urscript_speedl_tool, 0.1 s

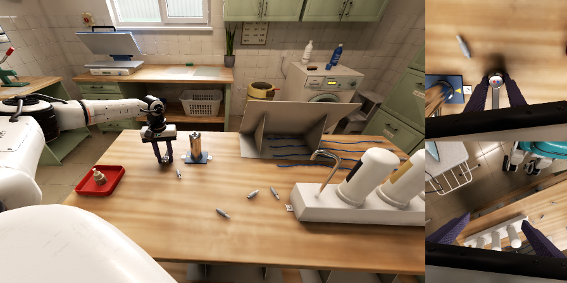R 420 50 44, 0 100 0, -82 0 58, 128. L -209 514 527, 0 100 0, -99 0 -13, 38. Head 35 38. Camera 531, 0 62 79, 100 0 0

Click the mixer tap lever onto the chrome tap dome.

speedl(in_tool([0.000, 0.000, 0.000, 0.00, 0.00, 0.00]), a=5) # right
rq_move(0) # right
speedl(in_tool([-0.001, -0.002, -0.123, 0.00, 0.00, 0.00]), a=5) # left
rq_move(200) # left
set_head([0.00, 0.00])
